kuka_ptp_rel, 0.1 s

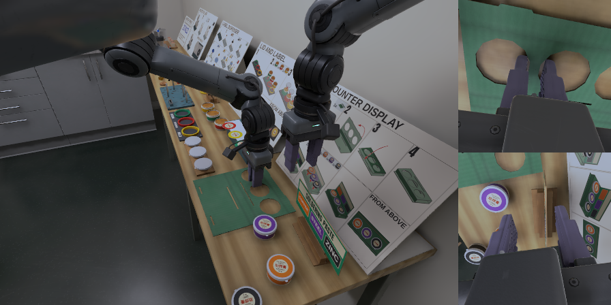R joints 90 41 -126 117 -56 -15 107, 358 -215 182, 0 1 -100, 81 -59 0, 45. L joints 39 -8 -68 43 -57 -50 78, 414 -72 15, 1 -1 -100, -58 -81 0, 18. Torso joints 681. Base. Camera -124 -360 558, 66 47 -59, 57 -82 -1

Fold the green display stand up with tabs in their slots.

L: PTP_REL {A1 -0.56, A2 1.58, A3 -0.28, A4 3.35, A5 -0.01, A6 -0.61, A7 1.11}
L: GRIP(13.9)
